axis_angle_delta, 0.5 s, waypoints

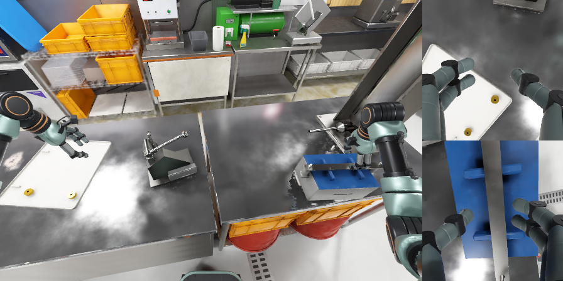R 521 -539 199, 4 -25 -97, -100 1 -5, 48, tips 0 -33 145, 12 32 146, -12 32 147. L 527 463 255, 21 -17 -96, -87 -48 -11, 44, tips 0 31 145, 12 -30 147, -12 -30 147. Base. Head 0 49. Camera 133 0 753, 65 0 -76, 0 -100 0

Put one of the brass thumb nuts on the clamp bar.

right position: -0.1 0.0 0.1; rotation: -0.24 -0.97 0.00 0.1; gripper: 4.7; thumb: 0.0 0.0 0.0; index: 0.0 0.0 0.0; middle: 0.0 0.0 0.0
left position: -6.2 12.7 -14.1; rotation: 0.47 0.69 0.55 17.8; gripper: 4.4; thumb: 0.0 0.0 0.0; index: 0.0 0.0 0.0; middle: 0.0 0.0 0.0
base: 0.0 0.0 0.0
